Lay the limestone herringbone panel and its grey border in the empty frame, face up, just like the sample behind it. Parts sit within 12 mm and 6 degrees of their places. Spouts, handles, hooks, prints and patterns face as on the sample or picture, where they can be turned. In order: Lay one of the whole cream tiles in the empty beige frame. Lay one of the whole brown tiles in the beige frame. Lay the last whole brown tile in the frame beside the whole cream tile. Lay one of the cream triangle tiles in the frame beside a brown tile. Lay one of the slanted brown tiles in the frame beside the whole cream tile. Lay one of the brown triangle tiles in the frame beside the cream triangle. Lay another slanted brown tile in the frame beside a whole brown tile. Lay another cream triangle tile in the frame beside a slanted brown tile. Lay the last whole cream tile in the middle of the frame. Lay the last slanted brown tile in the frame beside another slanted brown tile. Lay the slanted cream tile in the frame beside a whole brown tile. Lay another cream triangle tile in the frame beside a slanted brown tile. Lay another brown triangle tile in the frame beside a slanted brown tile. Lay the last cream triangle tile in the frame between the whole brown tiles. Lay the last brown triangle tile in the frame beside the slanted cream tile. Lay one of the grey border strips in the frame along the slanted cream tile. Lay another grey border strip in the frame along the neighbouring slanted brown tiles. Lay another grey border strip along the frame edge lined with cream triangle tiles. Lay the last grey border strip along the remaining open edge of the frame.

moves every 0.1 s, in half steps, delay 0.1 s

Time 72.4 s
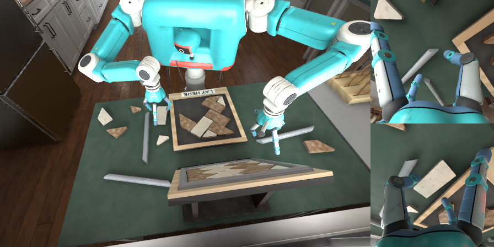C554 R461642378501600500600499497063t500462623i592500612m500538623r407500611e395603404 L569637340513599502402513483063t500538623i596500609m500461623r404500609e622572378

L585502490501576506500
L586506492501576506500
L586508492503574505500
L587508489504574503500
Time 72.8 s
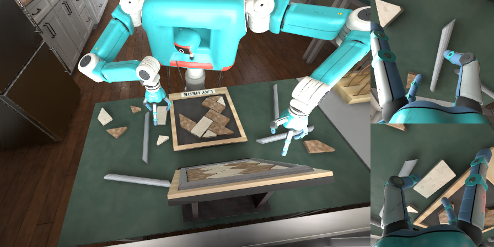C554 R461642378501600500600499497063t500462623i592500612m500538623r407500611e395603404 L590639338507600496411508544063t500538623i596500609m500461623r404500609e633567390

L585508490504574503500
L585508490505574504500e516488528
L580506490504570503500e510488520
L574506491504564503500
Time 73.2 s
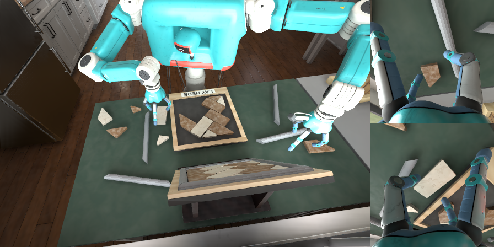C554 R461642378501600500600499497063t500462623i592500612m500538623r407500611e395603404 L609641335502600497447504585063t500538623i596500609m500461623r404500609e638565398

L560504494504556500500
L551500494504546500500
L538498499503534501500
L524498499500522500500
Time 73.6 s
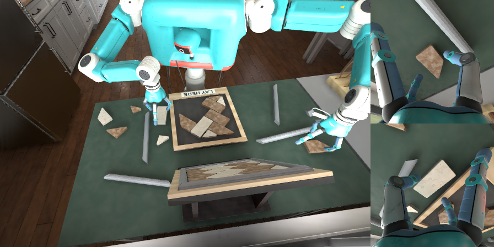C554 R461642378501600500600499497063t500462623i592500612m500538623r407500611e395603404 L621642334500600500482500598063t500538623i596500609m500461623r404500609e639564400

L515498499500512500500
L506498499500506500500
hold
hold
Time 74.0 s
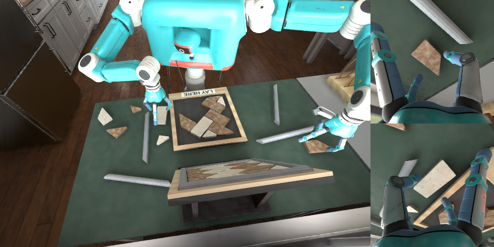C554 R461642378501600500600499497063t500462623i592500612m500538623r407500611e395603404 L624642333500600500491500600063t500538623i596500609m500461623r404500609e639565400

hold
L501496502
hold
hold
